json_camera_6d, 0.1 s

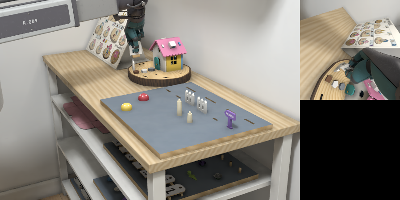R -58 -200 1614, 21 93 29, -34 -20 92, 0, tips 15 39 121, 23 54 121, 7 53 122, -8 28 64, -17 31 57. Base. Camera 505, -3 -93 -36
{"arm": {"position": [-0.058, -0.200, 1.614], "rotation": [-0.916, 0.292, -0.275, -0.341, -0.204, 0.918], "gripper": 0.000, "thumb": [0.015, 0.039, 0.121], "index": [0.023, 0.054, 0.121], "middle": [0.007, 0.053, 0.122], "ring": [-0.008, 0.028, 0.064], "little": [-0.017, 0.031, 0.057]}, "base": [0.000, 0.000, 0.000]}

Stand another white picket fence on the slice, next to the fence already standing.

{"arm": {"position": [-0.051, -0.212, 1.646], "rotation": [-0.851, 0.336, -0.403, -0.473, -0.159, 0.867], "gripper": 0.000, "thumb": [0.017, 0.054, 0.115], "index": [0.021, 0.047, 0.118], "middle": [0.006, 0.046, 0.118], "ring": [-0.008, 0.028, 0.063], "little": [-0.016, 0.031, 0.057]}, "base": [0.000, 0.000, 0.000]}
